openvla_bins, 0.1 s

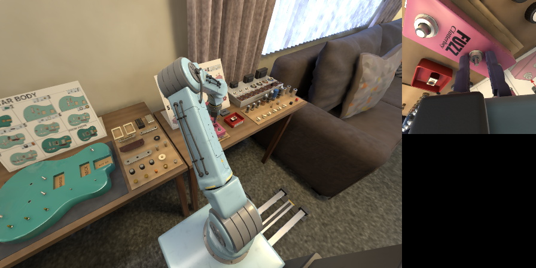R 70 -74 864, -1 69 73, -99 -10 9, 23. Camera 1447, 0 -68 -73

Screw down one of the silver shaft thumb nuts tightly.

129 128 128 128 115 114 83
